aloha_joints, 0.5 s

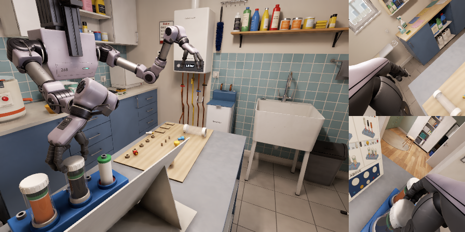R joints 49 -4 56 -40 -100 79, 641 -339 185, 0 0 -100, 8 -100 0, 49, tips 15 12 124, 23 76 125, 5 76 125, -12 42 56, -28 40 51. L joints 57 26 95 27 -115 2, 592 425 424, 0 0 -100, -100 0 0, 96, tips 15 12 123, 26 -105 124, 5 -106 125, -16 -106 122, -40 -102 103. Torso joints 795. Base. Camera 1149 -539 496, -54 77 -33, 82 57 1
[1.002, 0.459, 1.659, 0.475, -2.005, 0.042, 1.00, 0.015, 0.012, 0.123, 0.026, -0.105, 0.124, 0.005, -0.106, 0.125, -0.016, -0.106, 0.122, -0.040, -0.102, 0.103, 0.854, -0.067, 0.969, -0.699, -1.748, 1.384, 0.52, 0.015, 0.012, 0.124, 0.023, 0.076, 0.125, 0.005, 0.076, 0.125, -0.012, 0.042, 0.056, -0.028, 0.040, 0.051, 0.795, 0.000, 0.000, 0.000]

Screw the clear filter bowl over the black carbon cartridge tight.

[1.002, 0.460, 1.658, 0.476, -2.005, 0.043, 1.00, 0.015, 0.012, 0.123, 0.026, -0.105, 0.124, 0.005, -0.106, 0.125, -0.016, -0.106, 0.122, -0.040, -0.102, 0.103, 1.078, -0.060, 0.531, -0.631, -1.879, 1.927, 0.39, 0.015, 0.011, 0.124, 0.023, 0.076, 0.125, 0.005, 0.076, 0.125, -0.012, 0.042, 0.056, -0.027, 0.039, 0.052, 0.795, 0.000, 0.000, 0.000]
